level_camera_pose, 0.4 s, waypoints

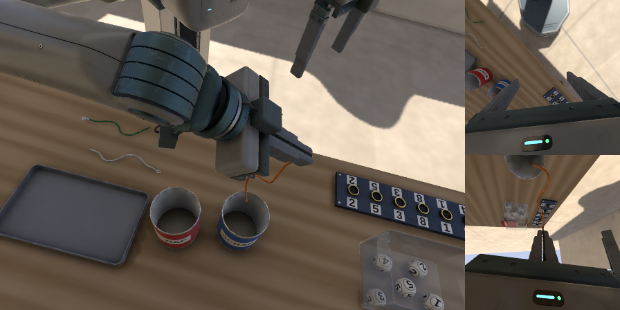R 160 356 225, 78 62 11, 2 -19 98, 4. L 228 355 466, 0 100 0, 75 0 66, 128. Camera 662, 12 85 52, 99 -13 0
R540589306578562511502481598004 L557589367500600500575500566128

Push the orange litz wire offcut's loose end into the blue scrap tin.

R542588301581558511501480598000
